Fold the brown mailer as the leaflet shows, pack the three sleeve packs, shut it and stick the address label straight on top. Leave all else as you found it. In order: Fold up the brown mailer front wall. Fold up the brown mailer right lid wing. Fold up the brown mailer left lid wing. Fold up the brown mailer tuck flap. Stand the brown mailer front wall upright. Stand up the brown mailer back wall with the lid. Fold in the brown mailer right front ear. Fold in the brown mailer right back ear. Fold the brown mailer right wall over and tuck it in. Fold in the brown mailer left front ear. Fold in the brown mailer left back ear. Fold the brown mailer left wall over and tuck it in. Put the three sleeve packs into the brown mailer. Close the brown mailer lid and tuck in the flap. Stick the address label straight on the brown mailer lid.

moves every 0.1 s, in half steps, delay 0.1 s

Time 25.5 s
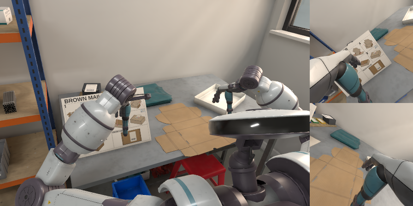C531 R599649501500600501470499596119t521486652i530630654m506630655e699658447 L469643446500600500530500405119t521514652i530370654m506370654e412665366

hold
Ri499500500m500498500
Ri497500500m500476498
Ri494500500m501446482
Ri493500499m502433454
Rm502450448
Rm502477462
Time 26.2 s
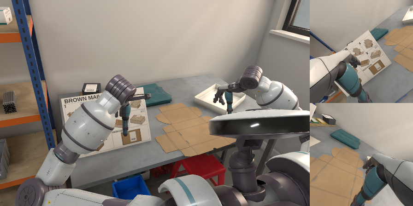C531 R599649501500600501470499596090t521486652i523627654m507566624e699658447 L469643446500600500530500405119t521514652i530370654m506370654e412665366

Rm501494484
Rm501498492
Rm500500494
Li499500500m500502500
Li497500500m500524498
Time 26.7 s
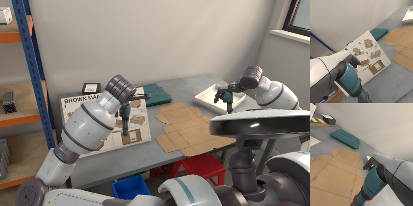C531 R599649501500600501470499596083t521486652i522625654m509554594e699658447 L469643446500600500530500405119t521514652i530370654m506370654e412665366

Li494500500m500554482
Li493500499m502567454
Lm503550448
Lm502523462
Lm501506484
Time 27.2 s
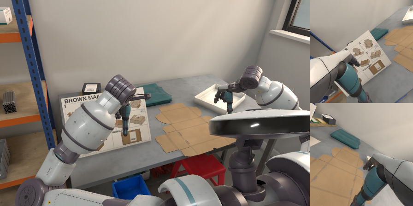C531 R599649501500600501470499596083t521486652i522625654m508555593e699658447 L469643446500600500530500405084t521514652i522374654m508444603e412665366

Lm500502492
Lm500500494
R500496500 L500496500
R500484500e505478497 L500484498e500486498
R500468498e507460493 L500470498e503472496
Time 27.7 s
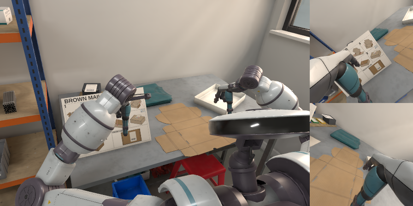C531 R599648501500600500470499595083t521486652i522625654m508555593e699658447 L469643446500600500530500405084t521514652i522375654m508446593e412665367

R502454498502500500500e507446491 L500454498e505458497
R500446498e503444494 L500448498e506454501
R500442500e501442496 L500442500502500500500e506450503
R498444500e500444498 L500446502e504452503
R500454500e501454496 L500454500e504458501
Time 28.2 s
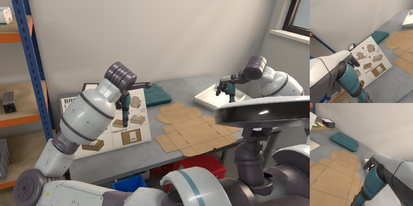C531 R599634501500600501470499595083t521486652i522625654m508555593e700642446 L470628446500600501530501405084t521514652i522375654m508445593e413652367

R500460500e501456494 L500458500e504460499
R500456500e501454494 L500454500e504456499
R500454500e503450494 L500454500e502454498
R500460500e503456494 L500462500e503460496
R500460500e501458494 L500462500e504462499
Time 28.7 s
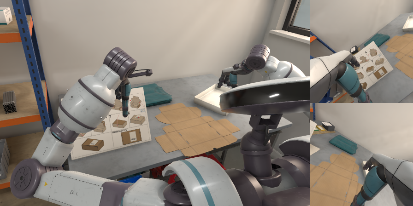C531 R599623501500600501470499595083t521486652i522625654m508555593e700630445 L469617446500600501530501405084t521514652i522375654m508445593e414642366

R500458500e501454496 L500458500e504460499
R500460500e501454494 L500458500e504460499
R500464500e503456494 L500462500e505462497
R500470502e503458492 L500470502e503466492
R500482502e505468491 L500482502498500500500e503474490
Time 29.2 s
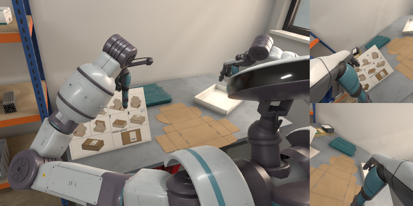C531 R599613501500600501470499595083t521486652i522625654m508555593e700619443 L470607446500600501530501405084t521514652i522375654m508445593e415632366

R500496502498500500500e503484494 L500496502
hold
hold
hold
hold
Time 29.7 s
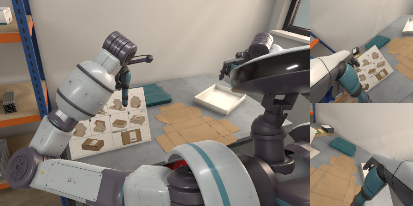C531 R599613501500600500470500595083t521486652i522625654m508555593e701617443 L469607446500600500530500405084t521514652i522375654m508445593e416631365

B500499500
B500495502
R500500500 B500489504
B499481506
B499475508
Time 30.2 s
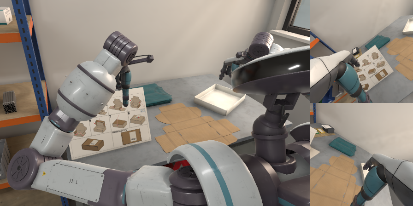C531 R599612502500600500470500595083t521486652i522625654m508555593e702617444 L471607446500600500531500405084t521514652i522375654m508445593e417631365

B499469510
B500466512
B499464512
B499465512
B499467511
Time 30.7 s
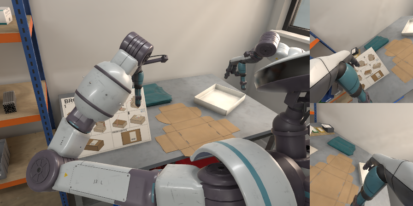C531 R610613508500600500466500594083t521486652i522625654m508555593e714617455 L484607447500600500535500406084t521514652i522375654m508445593e434631363

B500470511
B500475509
B500481507
B499488504
hold
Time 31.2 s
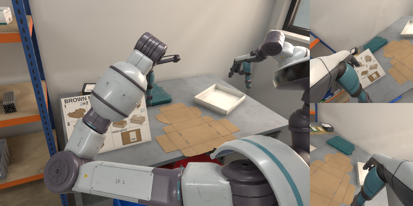C531 R616613512500600500463500593083t521486652i522625654m508555593e722617462 L492607448500600500537500407084t521514652i522375654m508445593e444631362

hold
hold
hold
hold
hold
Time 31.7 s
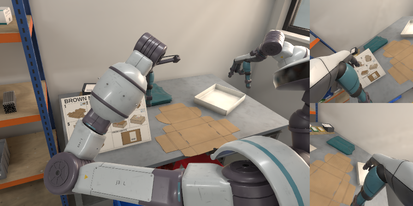C531 R615612512500600500463500593083t521486652i522625654m508555593e722617462 L491607447500600500537500407084t521514652i522375654m508445593e444631362

hold
hold
hold
hold
hold
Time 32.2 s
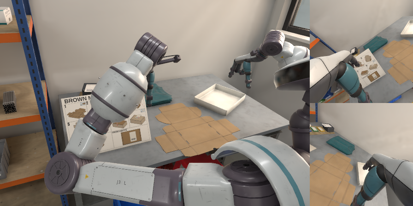C531 R616612512500600500463500593083t521486652i522625654m508555593e722617462 L491607447500600500537500407084t521514652i522375654m508445593e444631362

hold
R498504500498500501500
R495508497497502505500
R489514493494502509500
R485520492491504512500e510506492
R484526490486506515500e508508492
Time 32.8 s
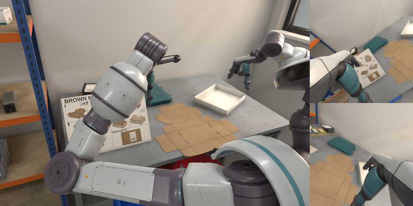C531 R614615511496600497464501593083t521486652i522625654m508555593e722618461 L491607447500600500537500407084t521514652i522375654m508445593e444631362

R480530487483508519500e513512489
R477534484480508524500e516516485
R473536482477510528500e519516482
R472538477473514529500e521516480
R471538475468516532500e521516478
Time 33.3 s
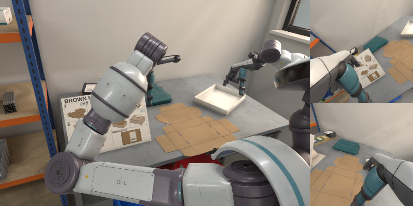C531 R606624506473594479471513595083t521486652i522625654m508555593e726622457 L491607447500600500537500407084t521514652i522375654m508445593e444631362

R469540472464520533500e524520477
R469536472459522536500e527518473
R468534470454526539500e525522471
R468530470448530539500e530520468
R468526470443532542500e530518466
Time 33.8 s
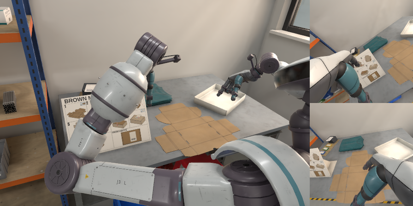C531 R598631498444572459481537591083t521486652i522625654m508555593e731626452 L491607447500600500537500407084t521514652i522375654m508445593e444631362

R467516472439534543500e530516466
R467506476432538544500e528514467
R465494482426540546500e523516470
R462480487421540549500e518514475
R459464492418538551500e512514482
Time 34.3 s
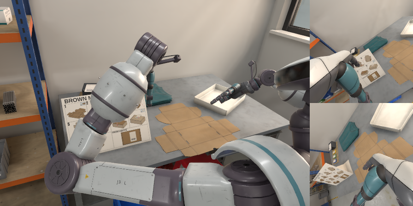C531 R586630492409509459482581556083t521486652i522625654m508555593e738631444 L491607447500600500537500407084t521514652i522375654m508445593e444631362

R457448498416536552500e505514489
R458438505412534553500e497518495
R460434511410532553500e491518502
R465432519410528553500e486520507
R470436524410526553500e481522510
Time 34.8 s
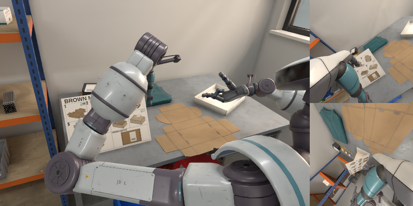C531 R577614495411454498454589502083t521486652i522625654m508555593e738634443 L491607447500600500537500407084t521514652i522375654m508445593e444631362

R477446530406522552500e479522512
R484462533404520552500
R489478537402520549500
R492498535401518545500
R494514534402516543500
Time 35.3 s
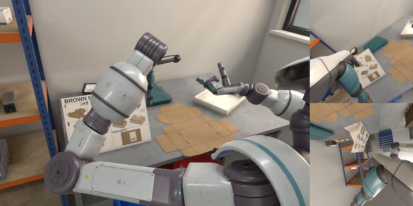C531 R573604507444449566417532455083t521486652i522625654m508555593e732639447 L491607447500600500537500407084t521514652i522375654m508445593e444630362

R495530530404516543500e475526513
R496546526405516540500
R496556518407516536500e475520513
R496566507410518535500e475520511
R497576497413518531500e477518509
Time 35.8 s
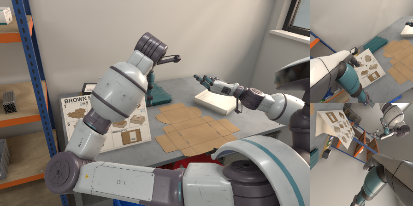C531 R573616514464498593411471465083t521486652i522625654m508555593e727643449 L491607447500600500537500407084t521514652i522375654m508445593e444631362

R494578488418520528500e477516511
R496580481420520525500e477514511
R498580473426522520500e479512512
R500580465428522516500e481514510
R501576461435522514500e479510510
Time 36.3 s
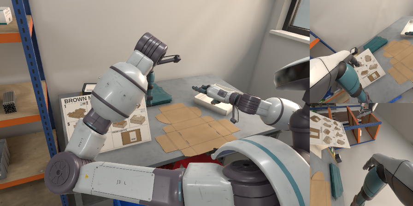C531 R573641508475559577421442519083t521486652i522625654m508555593e720649452 L491607447500600500537500407084t521514652i522375654m508445593e444631362

R502572457440522511500e481508510
R505564454445522508500e481508510
R506560454450520505500e484508509
R506552454454520504500e484508509
R506546456459518501500e484506509
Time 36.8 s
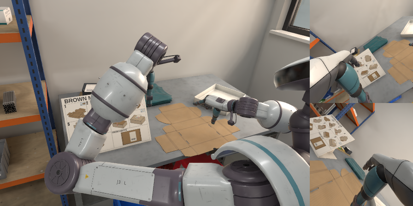C531 R575658497480585548432452555083t521486652i522625654m508555593e717651453 L491607447500600500537500407084t521514652i522375654m508445593e444631362

R508540459465516500500e486506507
R508534465471514500500e488504506
R507528469476514498500e488504506
R508520475480510497500e489502504
R505516479484508496500e491502504
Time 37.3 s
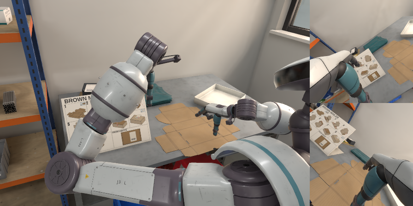C531 R577668486484595526441470575083t521486652i522625654m508555593e714652454 L491607447500600500537500407084t521514652i522375654m508445593e444631362

R504512484488506497500e493502504
R502506490
hold
hold
hold
R511530478507500506500t500501500i499498500 L530528523500512500500t500499500i499502500e496488493
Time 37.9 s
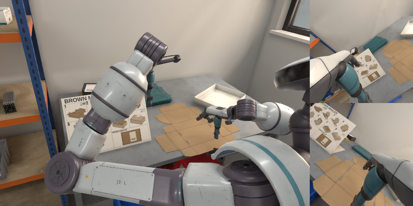C531 R578670483486597520443475579083t521486652i522625654m508555593e713653455 L491607447500600500537500407084t521514652i522375654m508445593e444631362

R521560455516502512500t500504501i499495500 L557556548500522500500t500496501i499505500e489474487
R530578441521502515500t500507501i500492500 L575572558500528500500t500492501i500508500e491472494
R529572445521500515500t500510501i500493499 L575570558500528498500t500490501i500507499e503496513
R519546463514498511500t500511500 L575572558502528499500t500489500e519526533
Rt500511500i500494499 L572574562502528499500t500489500i500506499e527544543
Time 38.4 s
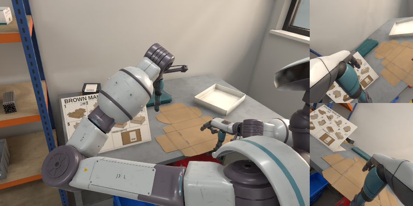C531 R583684473477591533447460574068t522495653i522613655m508555593e726660440 L506621459500600499518499402068t522504653i522386655m508445593e444629365

Rt500511500i500493500 L572574562502528499500t500489500i500507500
Rt500511500i500490496 L572574562500528498500t500489500i500510496
Rt500510497i501489490 L574572560500528498500t500490497i501511490
Rt501511491i502490486 L574572560502528499500t501490491i502510486
Rt502511484i503491484 L575572558502528499500t502489484i503509485e547556546
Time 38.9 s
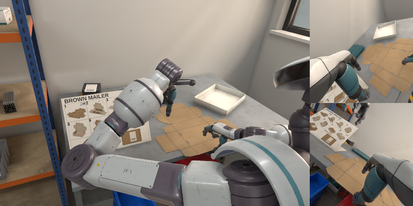C531 R583685472475591534447458574047t522511653i522601651m508555593e726660439 L523637473500600499497499400047t522489653i522399651m508445593e451638375

Rt502509483i501497492 L572574560502528499500t502491483i501503492e551556547
R500502500t501504490i501496495 L572572560502528499500t501495490i501504495
Rt500505495i500497499 L572574560502528500500t500495495i500504498
Rt500502500i500498500m500500499 L574572560502528500500t500498500i500502500m500500499
Rt500508498i501493497m500500497 L574572560502528500500t500492498i501507497m500500497
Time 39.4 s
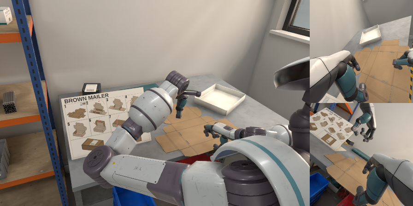C531 R583685472475591534447458574028t524524634i525591636m508555593e726660439 L543658490499600499470499405028t524475634i525410636m508445593e466651390

Rt500500499i500499499m500499500 L569576557502526499500t500500499i500501499m501500500
Rt500499500i500497499 L561580549502524499500t500501500i500502499m500500501
Rt500499500i499502501m500500502 L542580532500516498500t500502500i499497501
L523572518502508499500
Ri500502500 L509572506t500499499i500499500
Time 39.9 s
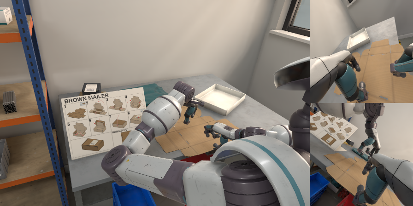C531 R583685472475591534447458574024t524526634i525588635m508554593e726660439 L557675501500600499453499412025t524474634i525412635m508445593e476658396

L502572500502502500500
L498572500e503526480
L498566500e501522480
L500544500
L500518500
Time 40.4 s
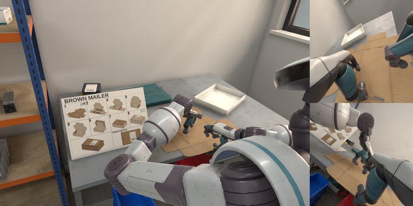C531 R583685472475591534447458574024t524527633i525589635m508554593e726660439 L558695502500600499451499413025t524473633i525411635m508445593e478666391

L500500500
hold
R500504500502500500500 L500502500
R503530497512498509500 L500514500
R506558493523496518500 L500526500
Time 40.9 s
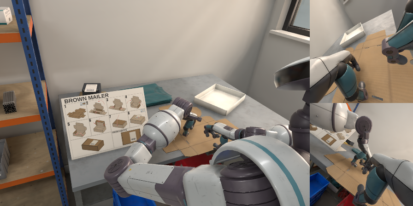C531 R583686472475590535447457573024t524527633i525589635m508554593e727661437 L558696502500600500451500413025t524473633i525411635m508445593e478666391

R509574490526496520500 L502532499
R505568495524496520500e527530436 L502528500
R498556508517496514500e511524461 L500526500
R491540521511498507500e495520485 L498528500
R485518531 L498528500i499499502
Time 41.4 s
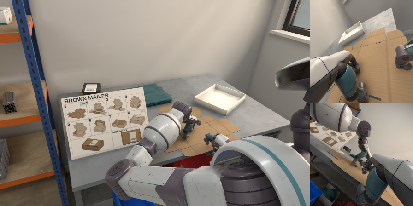C531 R583699472462578549452438562024t524527633i525590635m508554593e733667425 L558700502500600501451501413024t524473633i525412633m508445593e479669390

R484494535 Li499499502
R493474529496500499500 Lt501498501i500501502m500500498
R506462520493500496500 Lt500496500i500503501m500501496
R515458522490500491500 Lt500494500i500505501
R521462532488500491500 Lm500500496
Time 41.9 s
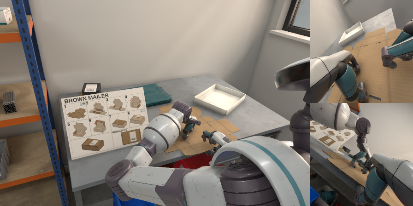C531 R581697478462578549452438562025t524527634i525590635m508554593e731667428 L558701502500600501451501413023t524472632i525412633m508446591e479669390

R524464540486500491500 L499526498i500503501m501500496
R525468545486500491500t499502498e515438534 Lt501499501m501500496
R522472546488500491500t498502498e511442531 Lt501501502i500500502m500500496
R522478548490500491500 Li499497503m500500496
R519480550492500492500t498503498 Lt500505503i499496503m500499498
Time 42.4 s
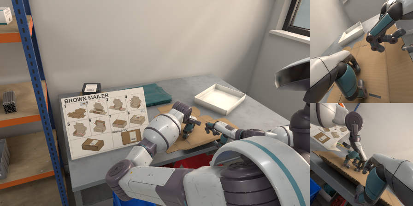C531 R587690487468586541448449568026t525526634i525590635m508554593e734654436 L558701503500600501451501413015t524466630i526416632m509446585e479669390

R515482553492500492500 Lm500500501
R503486556490500491500 Li499496503m500500503
R493490556488500491500 Lm500500504
R483498556488498491500t498503499 Lt500506502i499496503m500500504
R479506555490498491500e467494537 Lm500500504
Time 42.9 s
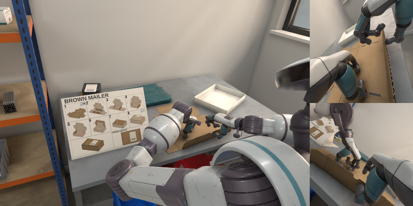C531 R589686499475591532445459573025t525527633i525590635m508554593e731647443 L558701503500600501451501413016t524466631i526415632m509446586e479669390

R478518550490500491500e465500535
R481530545491500494500t498502499e465506527 Lm500500502
R486542532495500497500 Lt500505503i499496503
R493548521t498501500 Lm500500501
R498538510 Lm500500501
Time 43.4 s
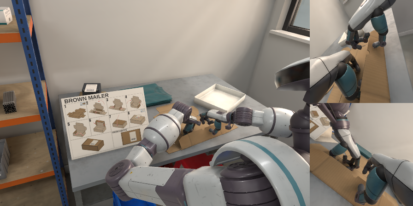C531 R585690508480594526442467575023t524529631i525590635m508554593e725648449 L558701503500600501451501413017t524468630i526415632m509446590e479669390

hold
R497526512t500497504
Rt500496505
Rt500495506
Rt500494507 Lm500500501
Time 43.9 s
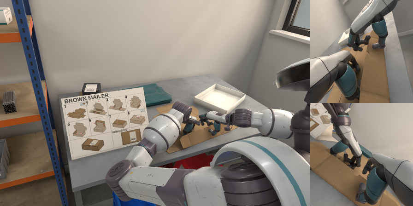C531 R585692508480595526442467575021t523531628i525590635m508554593e725649448 L558701502501600501451501413018t524468631i526414632m509446591e479669390

Rt501494507
Rt501493508
R500524510498500500500t501493508
R501508506t501492508
R502492499497500497500t501492508
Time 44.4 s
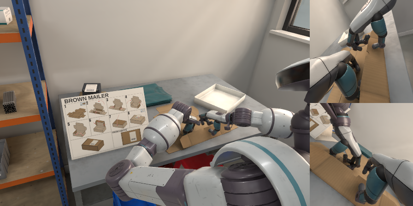C531 R585691508480595525442468575022t524530631i525590635m508554593e724648449 L558701502501600500451501413018t524468631i526414632m509446592e479669390

R508486485491502494500t501491508
R510484474486502491500
R508490465480506487500t500498502
R501498461475510484500t500502499e473488527
R495506460470512481500t500504497
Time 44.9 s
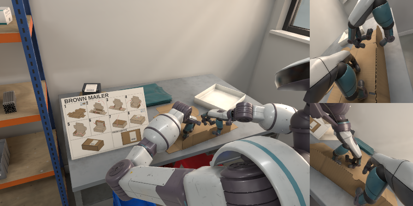C531 R588687501488598515443481580032t524520639i525590635m508554593e724645451 L558701502500600501451501413018t524468631i526415632m509446592e479669390

R494508462470514481500t500505497
R494510462470514481500t500505496
R494510464470514479500t500504496
R494510464468514478500
R494510466470514481500
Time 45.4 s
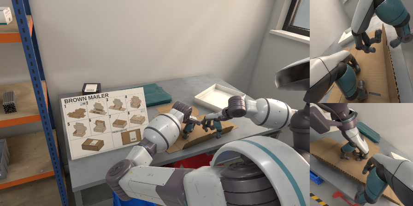C531 R587689489506599487454515587025t524527634i525590635m508554593e711646460 L558701502500600501451501413018t524468631i526415632m509446592e479669390

R495508478480508487500
hold
hold
R500502502
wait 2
R499504504
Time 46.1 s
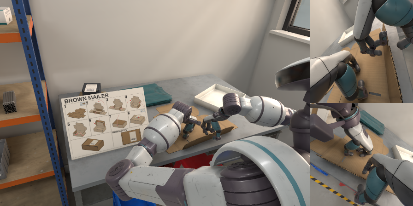C531 R587690486510597478458524587024t524527633i525590635m508554593e707646462 L558701502500600501451501413018t524468631i526415632m509446592e479669390

hold
hold
R500504502
hold
hold
R505502513500492500500t500503500i500497500 L499506498
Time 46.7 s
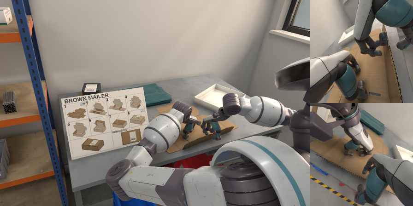C531 R587690486510597478458524587024t524527633i525590635m508554593e707647462 L558701502500600501451501413018t524468631i526415632m509446592e479669390

R511502523500486500500t500504500i500495500 L496490501498498500500
R510502521500488500500 L493476511500494500500
Rt500503500i501495500 L491468522500490500500m500500501
R500500500500500500500t500502500i501495500 L487474530500486500500
R498500501500502500500t500502500 L483486537500482500500
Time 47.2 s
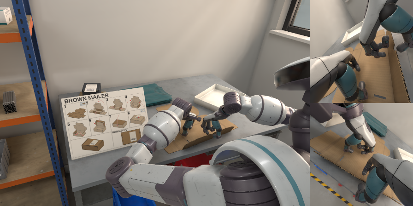C531 R589690489512597479451524584017t524531633i526584635m508554593e709645461 L557696505500600500455500411024t524472633i525411635m509446592e479667392

R497500505t500502500i500496500 L482492541500480500500
R497500505t500503500i500496500 L482490543500480502500
R497500505t500503500i500496500e499492504 L480492541500482502500e511486523
R497500505t500499500i501496500 L485492538502484500500e510488521
R497500505i501496500 L490496524502488500500
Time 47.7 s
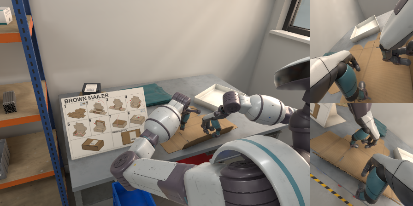C531 R588690490512597479452524584010t524535633i526577635m508554593e708644462 L552693516500600499472500404024t524472633i525411635m509446593e483664398

R497502505i501496501
R497500505i500496500
R497500505i500495500
Ri500495500
Ri501495500
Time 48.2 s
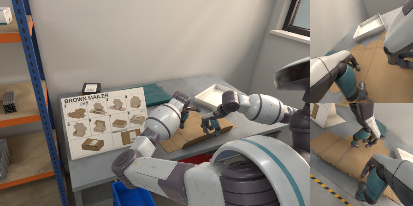C531 R587690492512597479452524584009t525533633i527570635m508554593e707645463 L551693518500600500474500403024t524472633i525411635m509446593e484664399

Ri501495500
Rt500502499i500499499m500500499 L500500500
Rt500505499i500498498m500500497
Rt500508498i500497497m500499496
Rt500509498i501494497m500500496
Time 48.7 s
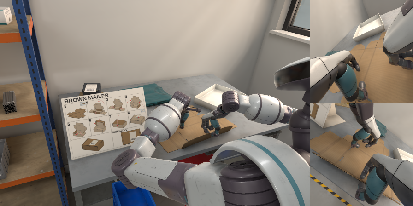C531 R587690492512597479452524584003t525537633i528566634m508554591e707645463 L551693518500600500474500403024t524472633i525411635m509446593e483664399

R500498498t500508498i501494498m500500496
Rt500508498i501493498m500500496
Ri501492497m500500496
Rt501509497i502492497m500500496
Rm500500496
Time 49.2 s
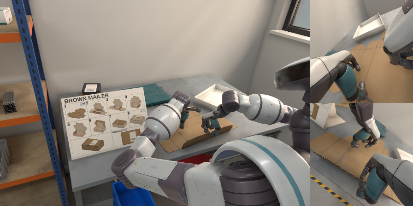C531 R587690491512597479452524584000t524539633i528564634m509554585e707644463 L551693518500600500474500403024t524472633i525411635m509446593e483664399

R506502491m500500496
R518504475
R529504462i500493496m500501497
R533502454
R534502452
